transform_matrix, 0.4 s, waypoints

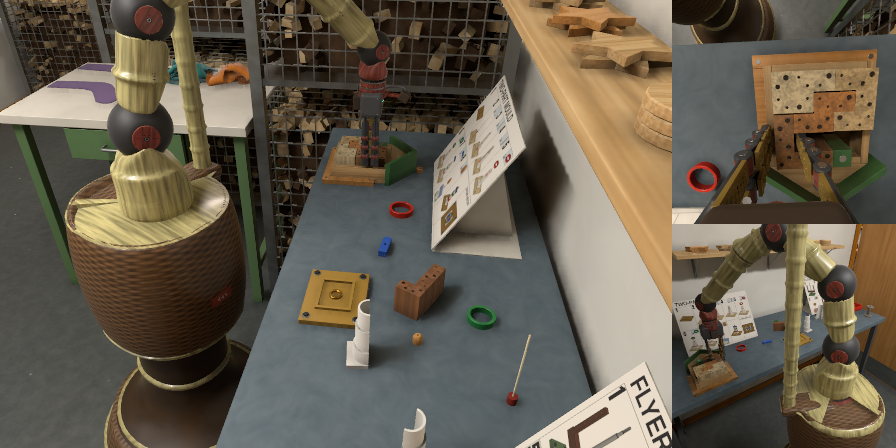R 289 495 72, 0 0 -100, -45 89 0, 34. Base. Camera 947 -588 701, -48 68 -56, 82 58 -1
matrix: -0.892 -0.452 0.002 0.289 -0.452 0.892 -0.003 0.495 -0.001 -0.003 -1.000 0.072; gripper: 0.034
base: 0.000 0.000 0.000

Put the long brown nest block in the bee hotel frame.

matrix: -0.892 -0.452 0.001 0.289 -0.452 0.892 -0.002 0.495 0.000 -0.002 -1.000 0.110
